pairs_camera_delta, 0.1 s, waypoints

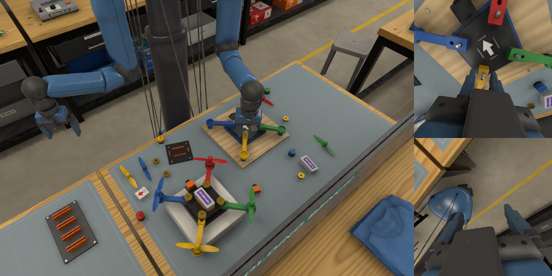R -542 -18 1049, 0 62 78, -99 10 -8, 94. L 155 -19 1108, 0 62 78, 99 10 -8, 33. Base. Camera 1720, 0 -62 -78

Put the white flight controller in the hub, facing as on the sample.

R: position x=+0 y=+0 z=+0 rotation rx=+0.1 ry=-0.5 rz=-0.2 | L: position x=+9 y=-31 z=-24 rotation rx=-0.1 ry=+3.5 rz=+4.4 | base forward=+0 left=-1 turn_left=+0.0
